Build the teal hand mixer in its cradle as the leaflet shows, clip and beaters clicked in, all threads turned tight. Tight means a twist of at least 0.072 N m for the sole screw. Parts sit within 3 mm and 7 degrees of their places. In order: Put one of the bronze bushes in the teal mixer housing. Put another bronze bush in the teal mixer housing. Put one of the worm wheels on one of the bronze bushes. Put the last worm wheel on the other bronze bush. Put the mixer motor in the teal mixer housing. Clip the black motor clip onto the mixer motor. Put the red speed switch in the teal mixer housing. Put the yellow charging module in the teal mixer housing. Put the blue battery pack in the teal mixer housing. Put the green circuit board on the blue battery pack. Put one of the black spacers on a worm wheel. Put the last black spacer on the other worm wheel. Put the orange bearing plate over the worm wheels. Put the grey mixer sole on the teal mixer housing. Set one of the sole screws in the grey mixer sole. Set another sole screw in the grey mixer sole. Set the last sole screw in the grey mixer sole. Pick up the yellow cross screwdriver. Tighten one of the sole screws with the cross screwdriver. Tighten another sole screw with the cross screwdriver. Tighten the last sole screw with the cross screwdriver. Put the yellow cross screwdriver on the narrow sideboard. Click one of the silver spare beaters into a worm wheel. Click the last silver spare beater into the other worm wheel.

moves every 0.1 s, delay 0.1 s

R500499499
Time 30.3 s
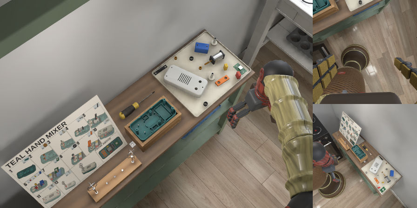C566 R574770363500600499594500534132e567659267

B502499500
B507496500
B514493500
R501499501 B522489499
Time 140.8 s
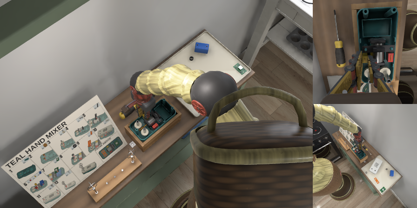C566 R483831390500600500566500425012e532682340

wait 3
R502498500
R503498500
hold
hold
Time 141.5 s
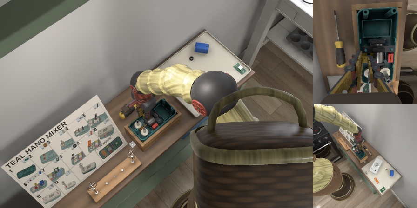C566 R484831390500600500566500425012e532682340

R502498499500500500510
R502498499500500500503
hold
R501493499
R501484499
R501477499
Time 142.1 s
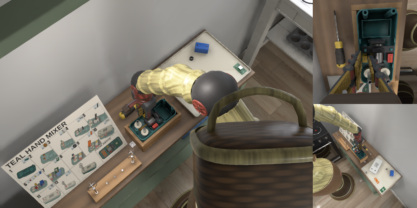C566 R484831390500600500566500425020e532682340

R502476499
R502483499
R501491500
hold
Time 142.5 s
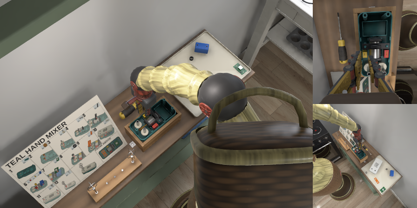C566 R484822390500600500566500425015e536678336

hold
R501498500500500500540
R503492502500500500540
R507486507500499500540
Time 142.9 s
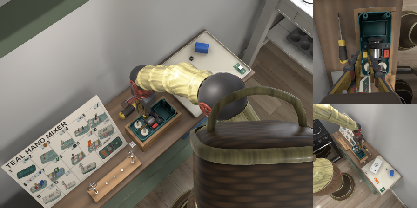C566 R484822390500600500566500425015e535678337

R515485518500498500540
R523488529500496500540
R529491539500495500540
R532493543500493500540
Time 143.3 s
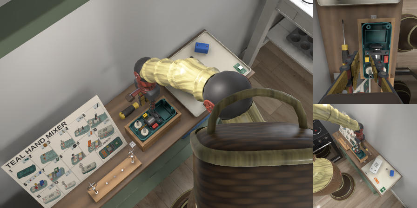C566 R489817397500600500568500427030e539676338

R533495545501492499540
R533497544501491499500
R532498544501491499500
R533499544501490499500
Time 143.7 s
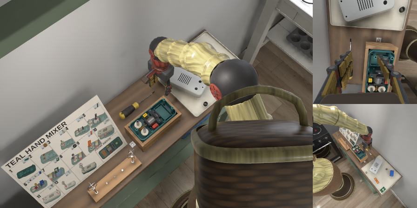C566 R501816416500600499576500435066e543678347

R533500544501490499500
R533501544501490500500
R533502544501489500500
R533503544501489499500
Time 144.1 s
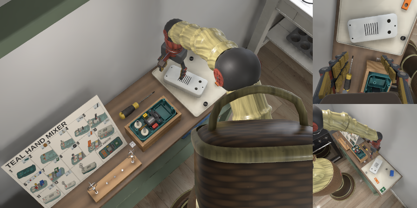C566 R513816434500600499584500446079e547683358

R532505543501489499500
R532506544501490500500
R532507544501490500500
R532509543501490499500
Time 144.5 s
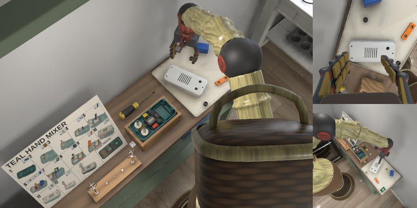C566 R526819453500600499592500460079e551690370

R532511542502490499500
R531514542502491500500
R530517541501492500500
R528521539501493500500
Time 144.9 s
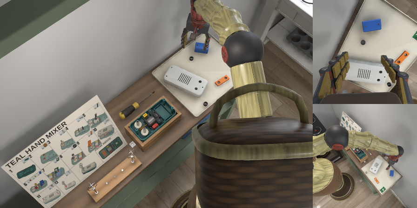C566 R539824472500600499596500474079e556701382

R524527533501494499500
R518531525501495499500
R510528512
R503520503502499500500
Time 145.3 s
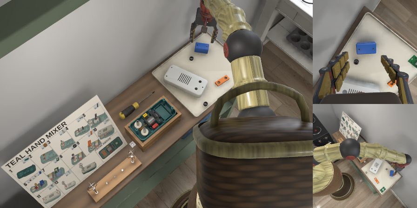C566 R549835487500600498598499483079e560717394

R499509499
R498501498
hold
hold
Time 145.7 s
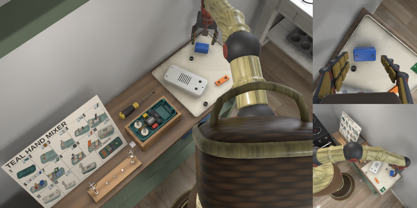C566 R549841488500600500599500484079e561720396

hold
hold
R499498498
hold
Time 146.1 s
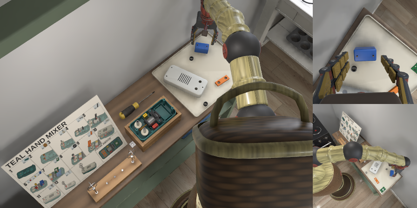C566 R549841488500600500599500484079e561720395

R499498498
hold
hold
R500505498
R501511498500501500500
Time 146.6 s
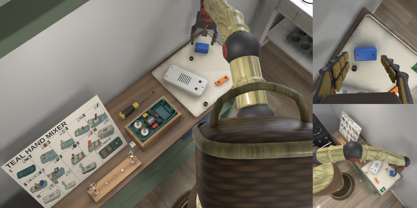C566 R549841488500600500599500484079e561720395

R501517498
R500518499
R499516498
R499510498
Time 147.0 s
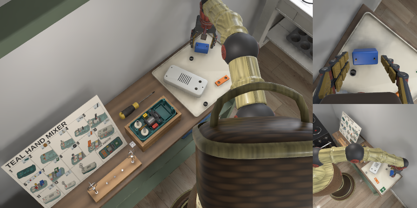C566 R549849487500600499598500483079e560724397

R500504499
R500501498
hold
hold
R500498499500500500481
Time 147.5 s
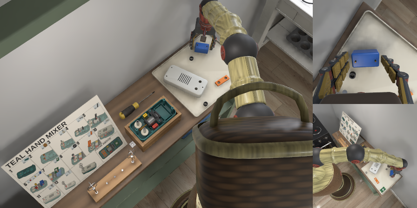C566 R549851487500600500598500483079e560726398

R501498499
hold
hold
hold
hold
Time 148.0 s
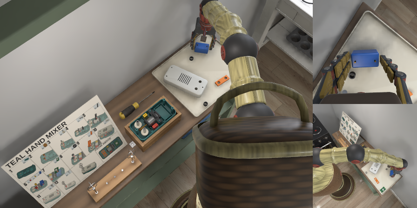C566 R549851487500600500598500483070e560726398

hold
R500496498
R500489498500500500492
R499478497
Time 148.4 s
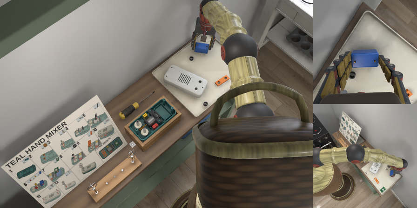C566 R549851487500600500598500483065e560726398

R497463493501502500500
R493453487501504500500
R488451477500506500500
R483455468499507500500
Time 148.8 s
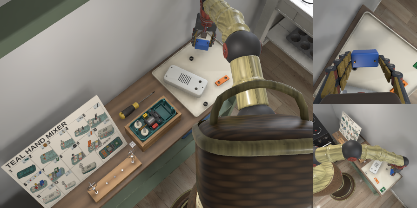C566 R548839485500600501598500480065e560716393

R480462462499508500500
R478467459499508500500
R476473456499509500500
R475476453498509500500
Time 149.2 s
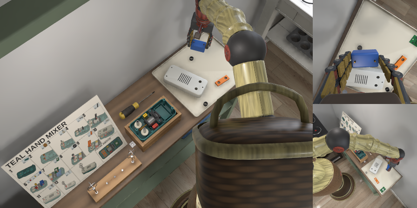C566 R541823471500600501595500470065e557699380

R475479452498510501500
R475482452499510501500
R475484451499511500500
R474486450499511500500
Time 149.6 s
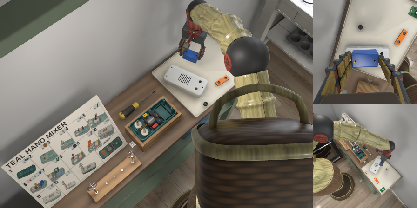C566 R531815452500600501590500457065e554687366

R474488451499510501500
R474491450499510501500
R475492450499510501500
R475493450499510500500
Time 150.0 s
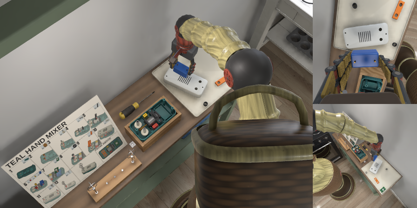C566 R520811431500600501583500444065e551678351

R475495450499510500500
R474498450499509501500
R475501452499508501500
R477504455498507501500
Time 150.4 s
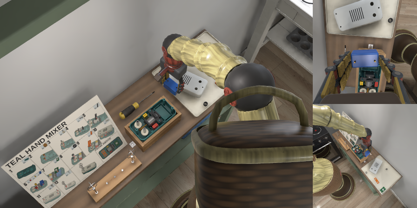C566 R510809411501600501574500433065e550673339

R483508465498505501500
R490513478499504501500
R496523490499503501500
R500532496499503500500
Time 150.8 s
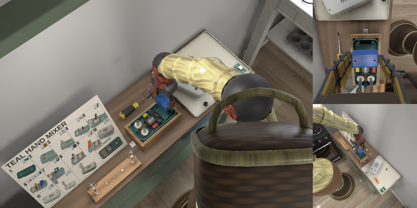C566 R502813396500600501568500427065e547672333

R501530499500502500500
R501520500
R501508499
hold
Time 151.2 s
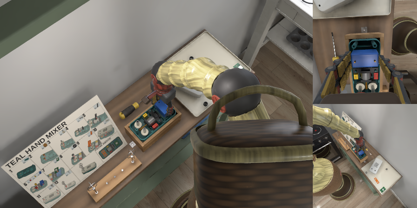C566 R502825396501600500566499425065e543677339

hold
hold
hold
hold
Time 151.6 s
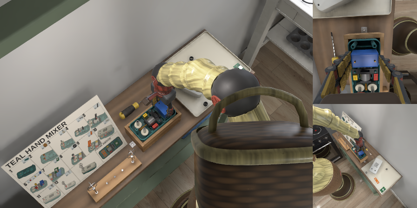C566 R502826395500600500566500425065e543677339

R502498500
R503498500
hold
hold
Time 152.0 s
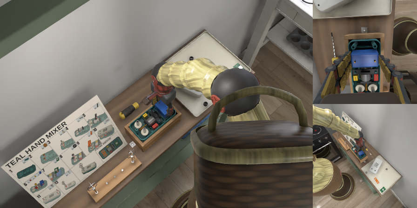C566 R502826395500600500566500425065e543677339

hold
R501499500
R501502500
R501503500
R501504499
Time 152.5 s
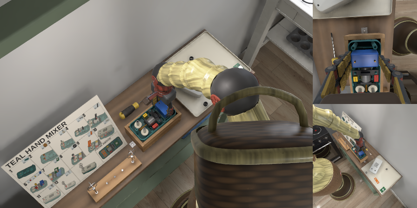C566 R502827396500600500566500425065e543677340

R501503499
R502503499
R502503499
R501504499
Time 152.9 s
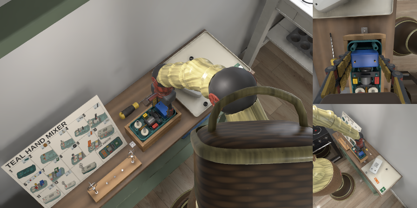C566 R502829396500600500566500425065e542679341

R501504500
R501504500
R502503499
R501503499
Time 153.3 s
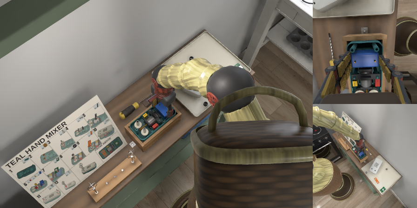C566 R502832396500600500566500425065e541680342

R501502499
hold
hold
R502499499500500500510
R502499499500500500504
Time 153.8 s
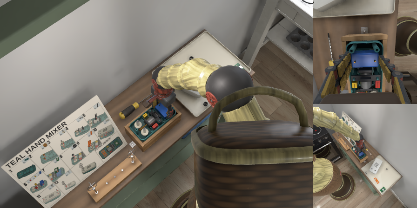C566 R502833396500600500566500425065e540681343

hold
hold
R501499499
R501493499
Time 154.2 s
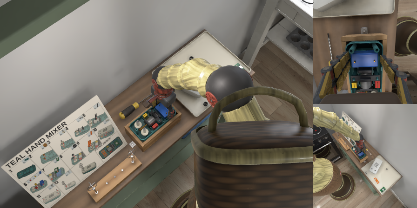C566 R502833396500600500566499425075e540681343

R501487500
R501479500
R501476499
R501478499
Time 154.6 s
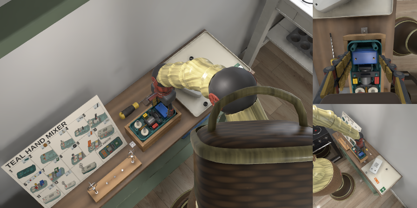C566 R502828396500600500566500425069e542678341

R501484499
R502491500
R501496500
hold
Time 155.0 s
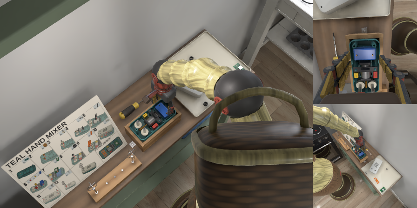C566 R502822396500600500566500425069e544676338

hold
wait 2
R502498499
R502498498
hold
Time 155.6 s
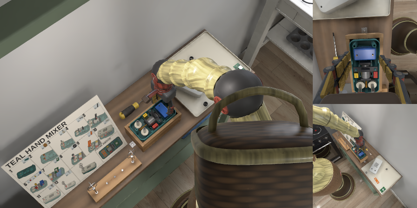C566 R502822396501600500566500425069e544676338

hold
hold
R504493501500500500460
R509487505500499500500
R521485512500495501500
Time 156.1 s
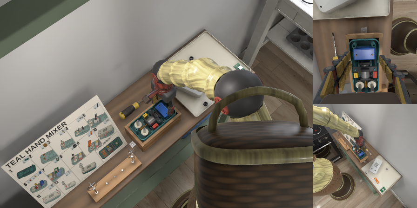C566 R503822395501600500566499425069e544675337

R533488519500491500500
R541491526500488500500
R544494530501485500500
R546497530501482499500
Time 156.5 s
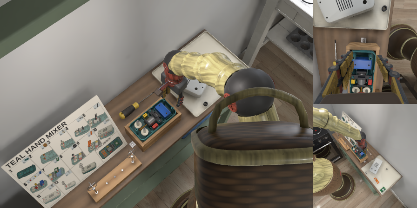C566 R514817403500600500574500433053e550673338

R546498529501480499500
R546499529500479499500
R547501530501478499500
R547503530501476498500
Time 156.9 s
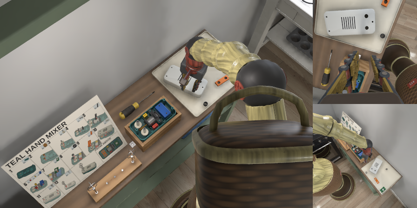C566 R532817416499600499590501456029e557674344

R547504530501475498500
R546505530501475499500
R546506530501475499500
R546507529501475499500
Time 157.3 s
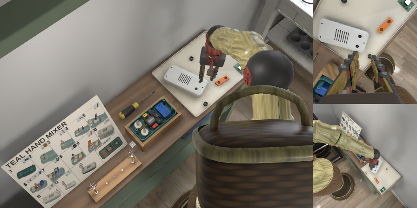C566 R550819429499600499599501489029e564678352

R545509529501476499500
R545511529501477499500
R544513529501477498500
R543515528501478498500
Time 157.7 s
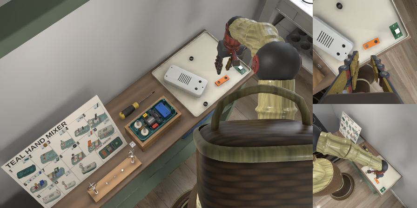C566 R569823442499600499597501523029e571684363

R541518527501479499500
R539523526501481499500
R537528524501483499500
R529534519501485499500
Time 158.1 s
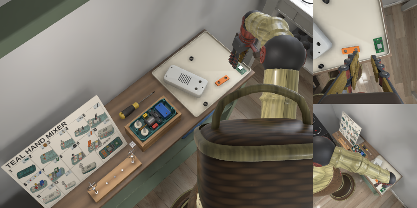C566 R586831454499600499586501551029e579693374

R520536513501488499500
R509530506
R503520502502498499500
R499509499
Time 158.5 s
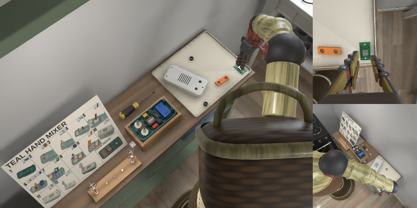C566 R595845460499600499577502564029e585705383

hold
hold
hold
hold
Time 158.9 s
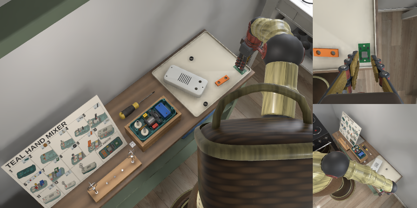C566 R595848460500600500576500564029e585706383

hold
R498498499
R497498498
hold
hold
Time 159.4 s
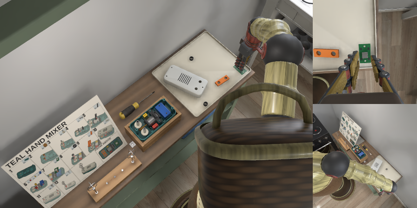C566 R594848460500600500576500564029e584706383

hold
R500504499
R499509500
R499513500
R499512500
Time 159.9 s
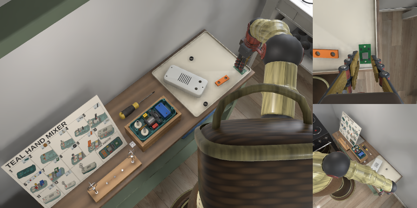C566 R594850460500600500576500564029e584708384

R499511498
R498508498
hold
hold
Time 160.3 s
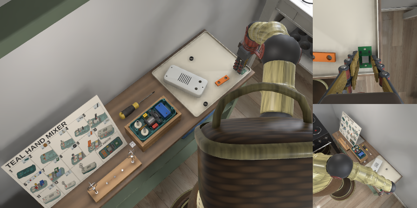C566 R594855460500600500576500564029e585711386

R500498499
R500499498500499500500
hold
hold
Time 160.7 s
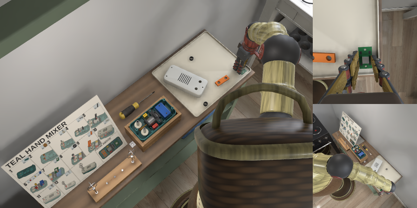C566 R594856460500600500576500565029e585711386

R500498499500500500483
R500498500
hold
hold
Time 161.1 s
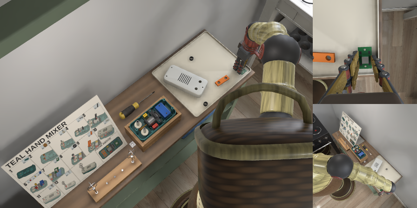C566 R594856461500600500576500565029e585712386

hold
hold
hold
R500496498500500500495
